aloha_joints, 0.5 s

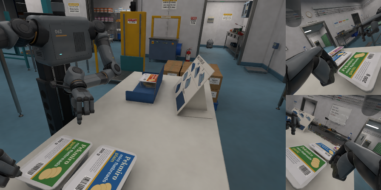R joints 31 80 -38 58 153 -63 -72, 570 -496 125, 16 44 -88, 77 50 39, 0, tips 24 44 81, 24 47 124, 6 44 75, -13 41 67. L joints 36 0 -70 88 -24 -64 83, 499 -252 127, 37 -34 -87, -87 19 -45, 0, tips 24 -44 81, 23 -47 124, 6 -44 75, -13 -40 67. Torso joints 714. Base. Camera 980 -556 476, -51 76 -42, 82 57 3
[0.633, -0.007, -1.218, 1.532, -0.427, -1.115, 1.445, 0.00, 0.024, -0.044, 0.081, 0.023, -0.047, 0.124, 0.006, -0.044, 0.075, -0.013, -0.040, 0.067, 0.534, 1.393, -0.671, 1.014, 2.678, -1.100, -1.255, 0.00, 0.024, 0.044, 0.081, 0.024, 0.047, 0.124, 0.006, 0.044, 0.075, -0.013, 0.041, 0.067, 0.714, 0.000, 0.000, 0.000]

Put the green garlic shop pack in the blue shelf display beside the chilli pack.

[0.591, 0.006, -1.269, 1.430, -0.503, -1.017, 1.539, 0.00, 0.024, -0.044, 0.080, 0.024, -0.047, 0.124, 0.006, -0.044, 0.075, -0.013, -0.040, 0.067, 0.420, 1.264, -0.507, 0.955, 2.550, -1.101, -1.282, 0.00, 0.024, 0.045, 0.081, 0.023, 0.047, 0.124, 0.006, 0.044, 0.075, -0.013, 0.040, 0.067, 0.715, 0.000, 0.000, 0.000]
